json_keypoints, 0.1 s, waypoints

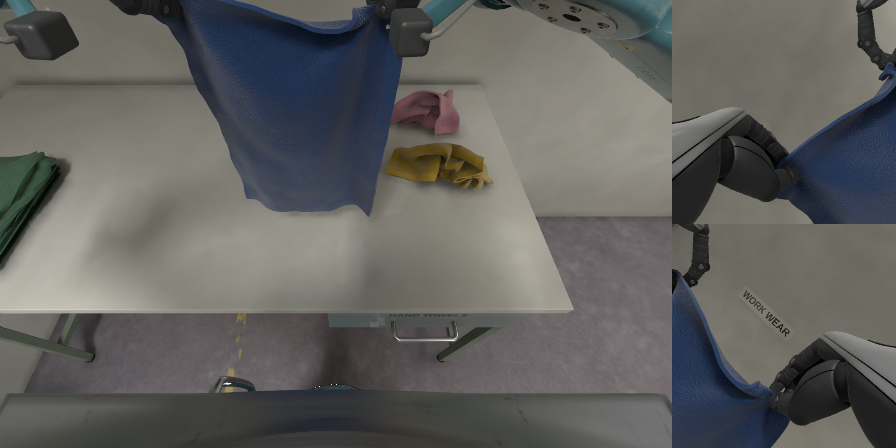R 478 -48 1278, 54 20 -82, 77 28 57, 0, tips 15 42 123, 21 54 125, 4 52 123. L 477 166 1277, 54 -20 -82, -77 29 -57, 0, tips 16 -44 122, 18 -56 124, 4 -54 124. Base. Head 0 57. Camera 114 -1 1423, 54 0 -84, 0 -100 0
{"right": {"points": [413.5, -71.4, 1375.9, 470.4, -50.6, 1271.8, 485.8, -45.0, 1283.2], "thumb": [15.0, 42.0, 122.9], "index": [21.3, 53.5, 124.8], "middle": [4.4, 51.7, 123.4]}, "left": {"points": [412.5, 189.6, 1375.6, 469.7, 168.8, 1271.6, 485.0, 163.0, 1283.1], "thumb": [16.0, -43.9, 121.8], "index": [18.2, -56.2, 124.0], "middle": [4.3, -54.4, 123.6]}, "base": [0.0, 0.0, 0.000], "head": [0.000, 0.998]}

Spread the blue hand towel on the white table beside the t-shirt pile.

{"right": {"points": [413.5, -70.1, 1375.8, 469.9, -49.6, 1271.3, 486.1, -43.9, 1283.3], "thumb": [19.5, 68.7, 109.7], "index": [19.5, 35.3, 115.7], "middle": [4.8, 45.5, 120.3]}, "left": {"points": [412.6, 190.9, 1374.6, 470.0, 169.5, 1270.9, 485.3, 163.9, 1282.4], "thumb": [18.7, -66.0, 110.5], "index": [19.5, -39.6, 116.8], "middle": [4.5, -48.9, 121.1]}, "base": [9.3, 115.3, 0.002], "head": [0.000, 0.990]}
